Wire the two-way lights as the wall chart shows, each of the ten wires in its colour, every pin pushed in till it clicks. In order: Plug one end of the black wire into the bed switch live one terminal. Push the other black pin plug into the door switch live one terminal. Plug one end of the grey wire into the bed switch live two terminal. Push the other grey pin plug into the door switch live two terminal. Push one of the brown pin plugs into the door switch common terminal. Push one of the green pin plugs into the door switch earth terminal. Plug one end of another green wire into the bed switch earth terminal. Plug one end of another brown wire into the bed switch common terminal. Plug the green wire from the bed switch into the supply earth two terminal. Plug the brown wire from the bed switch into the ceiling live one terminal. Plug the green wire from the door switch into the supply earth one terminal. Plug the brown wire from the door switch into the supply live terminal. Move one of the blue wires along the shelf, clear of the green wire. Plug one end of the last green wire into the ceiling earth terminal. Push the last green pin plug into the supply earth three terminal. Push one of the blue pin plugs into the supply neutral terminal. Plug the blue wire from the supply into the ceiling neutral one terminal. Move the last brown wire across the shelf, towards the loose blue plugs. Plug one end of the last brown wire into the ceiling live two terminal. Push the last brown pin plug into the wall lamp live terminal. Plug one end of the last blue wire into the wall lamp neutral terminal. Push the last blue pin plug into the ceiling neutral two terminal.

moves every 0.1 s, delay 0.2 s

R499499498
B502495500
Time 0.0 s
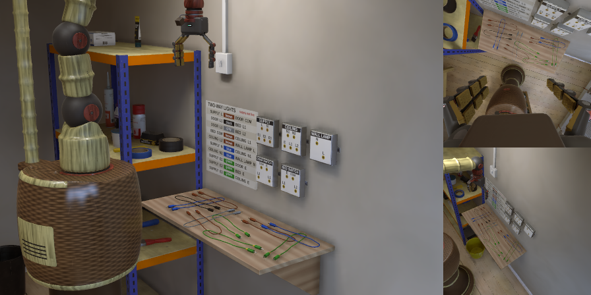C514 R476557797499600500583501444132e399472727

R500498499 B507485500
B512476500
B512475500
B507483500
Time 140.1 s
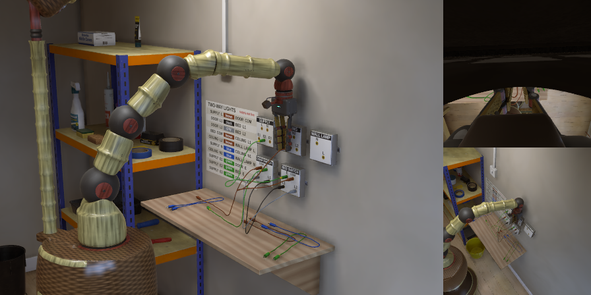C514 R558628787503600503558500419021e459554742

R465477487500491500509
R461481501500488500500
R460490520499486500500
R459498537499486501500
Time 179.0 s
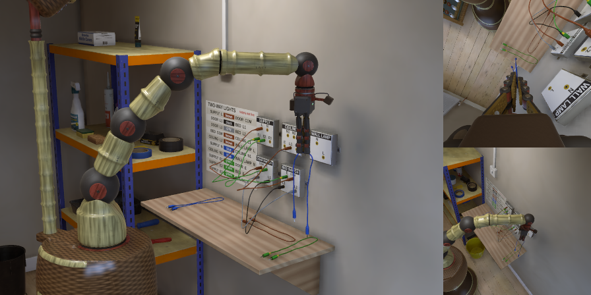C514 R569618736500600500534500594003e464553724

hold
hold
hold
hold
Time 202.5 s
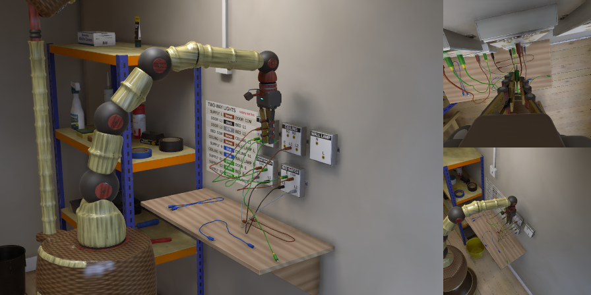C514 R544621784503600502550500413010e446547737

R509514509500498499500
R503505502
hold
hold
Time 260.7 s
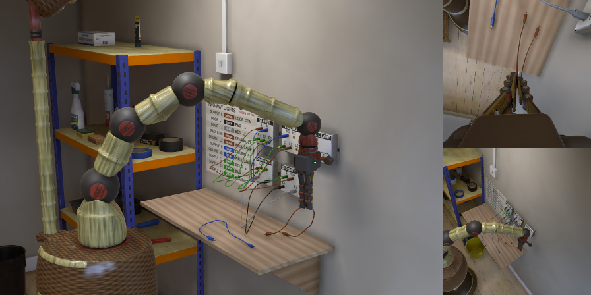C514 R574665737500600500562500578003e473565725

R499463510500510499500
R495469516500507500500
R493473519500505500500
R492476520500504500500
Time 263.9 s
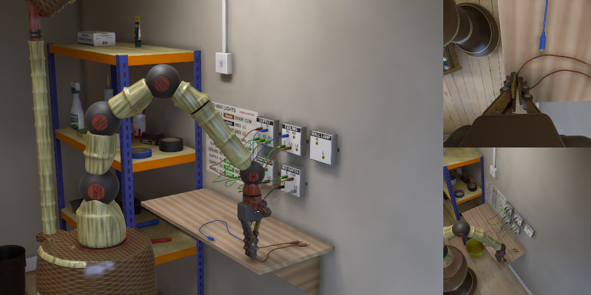C514 R525706721500600500582500557003e454559718

hold
hold
hold
hold
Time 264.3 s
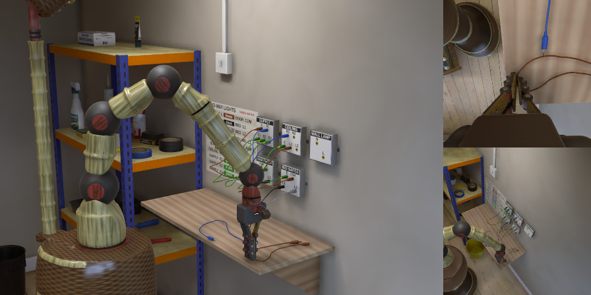C514 R525706721500600500582500557003e454559718

hold
hold
R499498499500500500517
hold
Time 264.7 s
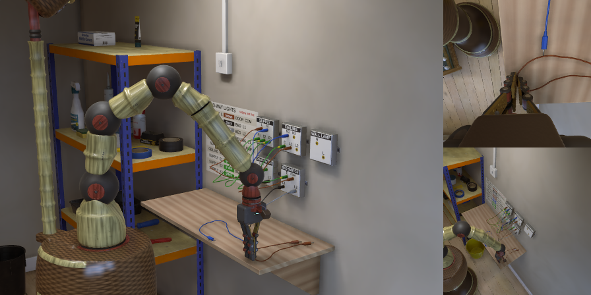C514 R525706721500600500582500557003e455559718

hold
hold
hold
hold
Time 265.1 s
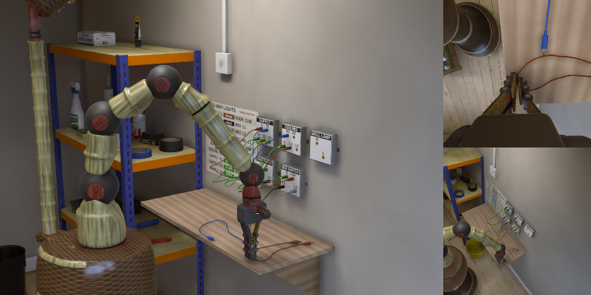C514 R525706721500600500582500557005e455559718

hold
hold
R498497500
R498491500
R500483500500501500510
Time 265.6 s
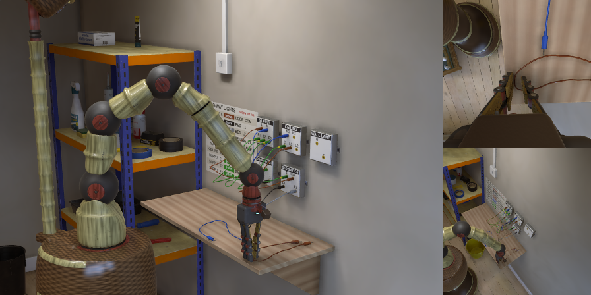C514 R525706721500600500582500557020e455559718

R505469501500506500500
R510459503500511500500
R518452505500519500500
R523451506501526500500e495495502
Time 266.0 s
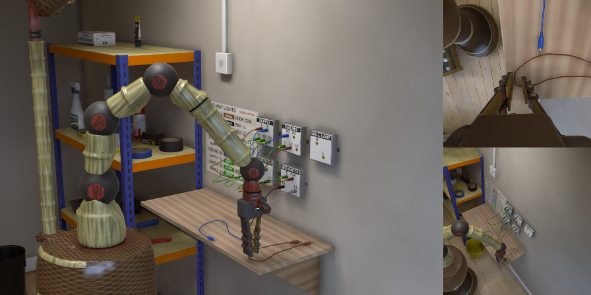C514 R526700721500600500584500555020e451556718

R527451507501529500500
R527451507501529500500
R528450507501529500500
R527451507501529500500
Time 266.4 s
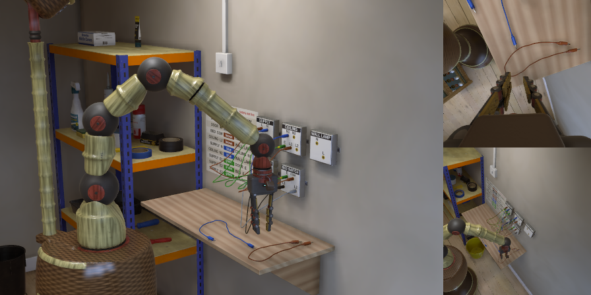C514 R536680724500600501597500523030e448553719

R527451507501529500500
R527453507500529500500
R531462508500528500500
R534474509501527500500
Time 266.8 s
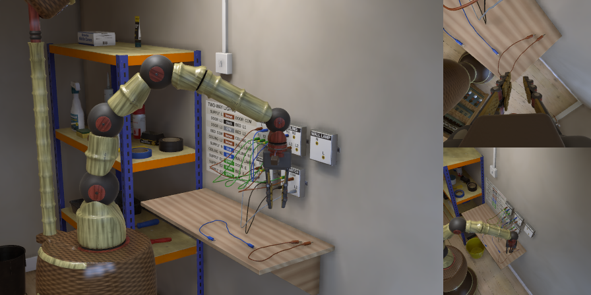C514 R548659727500600501598500481030e450551720

R531496508501526499500
R524517506501526499500
R512536503501526499500
R503547501500526499500
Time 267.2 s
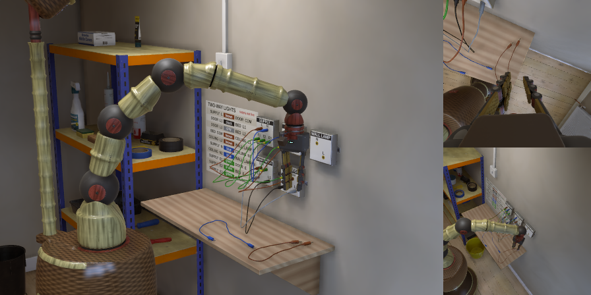C514 R562649731500600501582500443030e459555721

R498554500500527499500
R497556500501528499500
R498554501501528499500
R498550504500526499500
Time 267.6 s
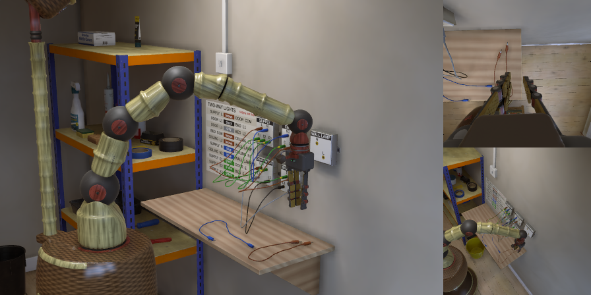C514 R566667732501600501554500416030e466561722

R497540518500519499500
R495528533500511499500
R494517542500505499500
R495510543
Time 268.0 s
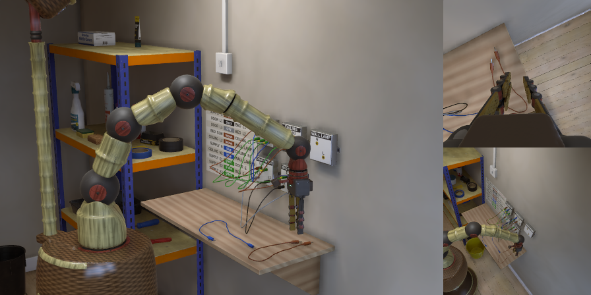C514 R566689735502600501521500402030e472568725

R496505533
R497503521
R498501509
R498499502
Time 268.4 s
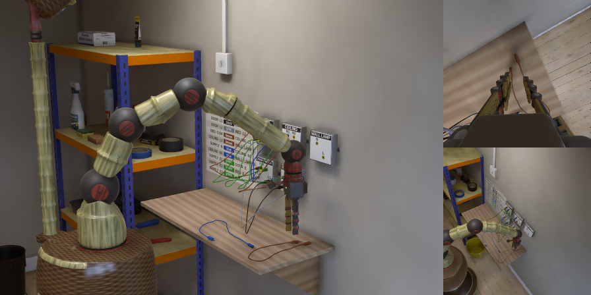C514 R564695752502600500516499401030e473571732

hold
hold
R498505500500500500486
R497513501
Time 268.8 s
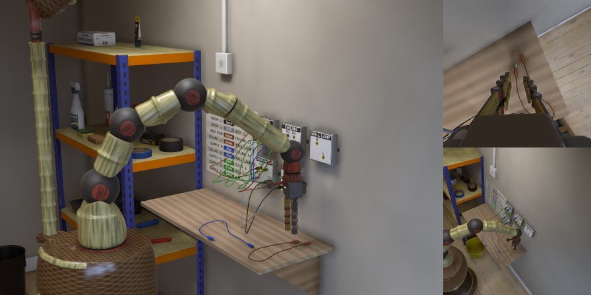C514 R564695754502600500516500401030e474571734

R496522501
R496525501
R497521500
R498511500
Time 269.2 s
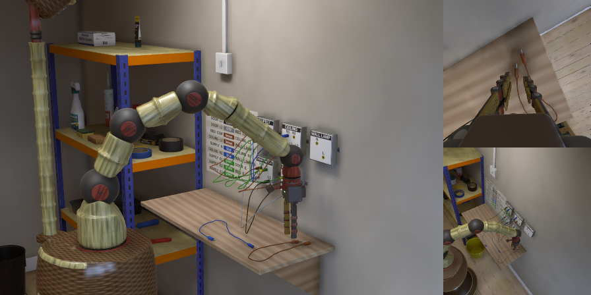C514 R563701755502600500516500401030e475574734

R499503500
hold
hold
R498500499500500500485
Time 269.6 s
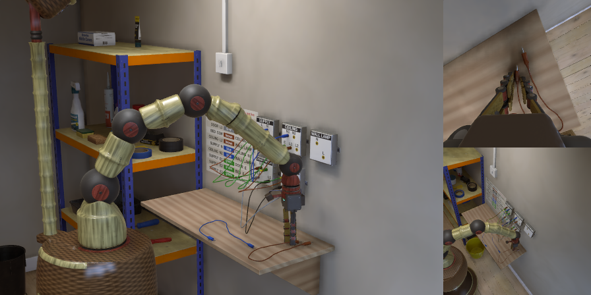C514 R563707755502600500516500401016e477576735

hold
hold
hold
R498500499
hold
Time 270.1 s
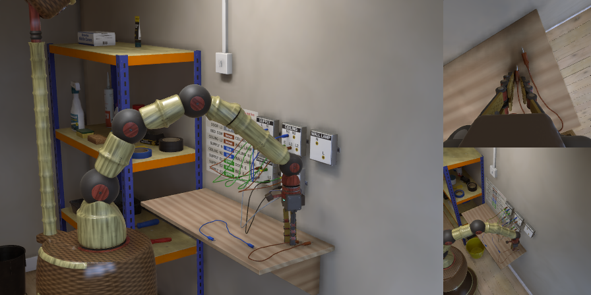C514 R563707755502600501516500401014e477576735

hold
hold
hold
hold
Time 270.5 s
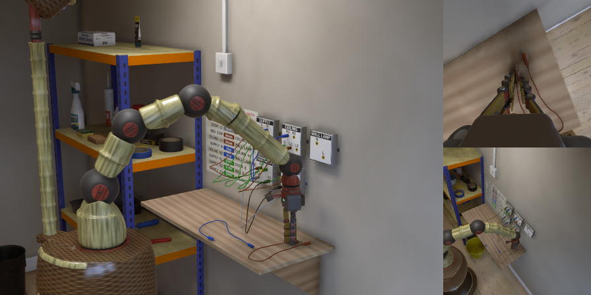C514 R563707755502600500516500401011e477576735

R497493499
R496484498
R494469495
R492458490500499500500
